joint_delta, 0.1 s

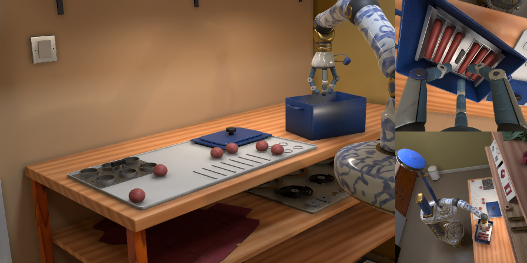R joints 33 50 -3 54 2 75 -106, 559 -341 158, 0 0 -100, 33 94 0, 34, tips 0 -29 146, 20 11 146, -19 11 146. Torso joints 580. Base. Camera -552 1283 505, 72 -64 -25, -67 -74 -4

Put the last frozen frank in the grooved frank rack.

R500500500500500500500496t500504499i498499500m501499500 B500500500
